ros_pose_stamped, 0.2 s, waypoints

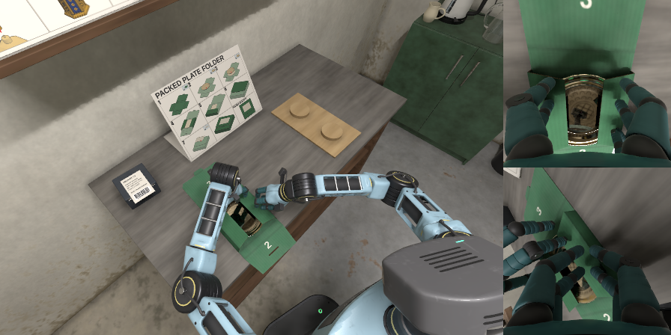R 518 -5 870, 45 36 -82, -42 -72 -55, 6, tips 18 -11 131, 19 11 131, -19 12 132, -19 -11 131. L 576 84 867, 13 -8 -99, 22 -97 11, 90, tips 19 53 131, 19 -52 131, -19 -59 130, -19 52 131. Base. Camera 146 249 1745, 48 -28 -83, -51 -86 0
right_pose: {position: {x: 0.5182, y: -0.0049, z: 0.8703}, orientation: {x: -0.911, y: 0.280, z: -0.169, w: 0.252}}
right_gripper: {position: 0.0062}
right_thumb: {thumb_x: 0.0182, thumb_y: -0.0114, thumb_z: 0.1314}
right_index: {index_x: 0.0186, index_y: 0.0110, index_z: 0.1312}
right_middle: {middle_x: -0.0186, middle_y: 0.0124, middle_z: 0.1318}
right_ring: {ring_x: -0.0186, ring_y: -0.0111, ring_z: 0.1314}
left_pose: {position: {x: 0.5762, y: 0.0844, z: 0.8666}, orientation: {x: 0.991, y: 0.115, z: 0.059, w: 0.047}}
left_gripper: {position: 0.0896}
left_thumb: {thumb_x: 0.0186, thumb_y: 0.0533, thumb_z: 0.1313}
left_index: {index_x: 0.0186, index_y: -0.0525, index_z: 0.1313}
left_middle: {middle_x: -0.0186, middle_y: -0.0594, middle_z: 0.1296}
left_ring: {ring_x: -0.0186, ring_y: 0.0523, ring_z: 0.1315}
base: {forward: 0.0000, left: 0.0000, turn_left: 0.000}

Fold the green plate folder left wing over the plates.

right_pose: {position: {x: 0.5200, y: -0.0056, z: 0.8728}, orientation: {x: -0.916, y: 0.265, z: -0.181, w: 0.242}}
right_gripper: {position: 0.0061}
right_thumb: {thumb_x: 0.0182, thumb_y: -0.0113, thumb_z: 0.1314}
right_index: {index_x: 0.0186, index_y: 0.0114, index_z: 0.1317}
right_middle: {middle_x: -0.0186, middle_y: 0.0265, middle_z: 0.1348}
right_ring: {ring_x: -0.0186, ring_y: -0.0108, ring_z: 0.1313}
left_pose: {position: {x: 0.5767, y: 0.0830, z: 0.8551}, orientation: {x: 0.994, y: 0.097, z: 0.053, w: -0.005}}
left_gripper: {position: 0.0899}
left_thumb: {thumb_x: 0.0186, thumb_y: 0.0535, thumb_z: 0.1312}
left_index: {index_x: 0.0186, index_y: -0.0527, index_z: 0.1312}
left_middle: {middle_x: -0.0186, middle_y: -0.0462, middle_z: 0.1320}
left_ring: {ring_x: -0.0186, ring_y: 0.0526, ring_z: 0.1314}
base: {forward: 0.0000, left: -0.0001, turn_left: 0.000}
